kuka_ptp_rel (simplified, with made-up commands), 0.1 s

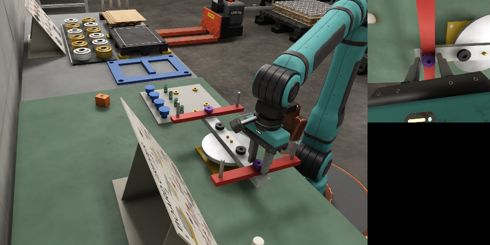R joints -25 -10 115 0 75 -164, 500 208 104, 0 0 -100, 17 -99 0, 38. Base. Camera 942 716 632, -34 -77 -54, -92 38 4

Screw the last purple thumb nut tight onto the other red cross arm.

PTP_REL {A1 0.17, A2 -0.04, A3 0.05, A4 0.19, A5 -0.07, A6 0.03}
GRIP(20.1)
